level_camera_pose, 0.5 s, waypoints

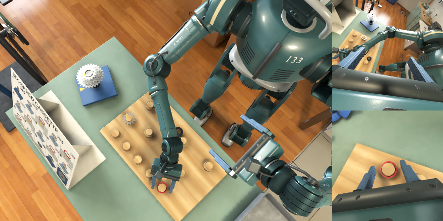R 1 1046 37, -17 74 -65, -97 0 25, 62. L 174 635 147, -49 53 70, 66 -30 69, 110. Base. Camera 1084, 2 95 32, 100 -2 0
R500762259483574435403500525062 L543659287451553570566470569110 B500500500

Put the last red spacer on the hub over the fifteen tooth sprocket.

R500762259483574435403500525031
